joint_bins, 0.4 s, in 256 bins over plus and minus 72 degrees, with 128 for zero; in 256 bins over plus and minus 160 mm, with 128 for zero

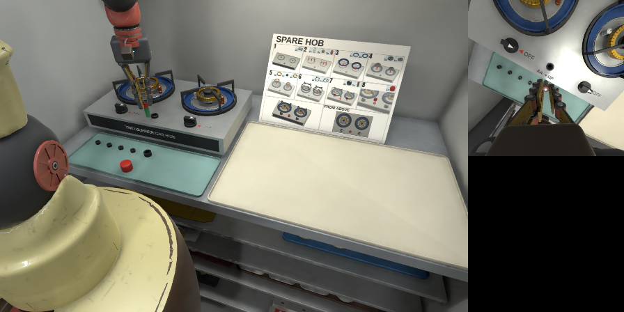R joints -14 8 35 97 1 41 -12, 530 127 973, -1 0 -100, 43 -90 -1, 11. Torso joints 250. Base. Camera -120 -295 1381, 73 17 -66, 22 -98 -1

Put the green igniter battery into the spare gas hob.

129 134 124 119 129 134 139 4 128 128 128 128
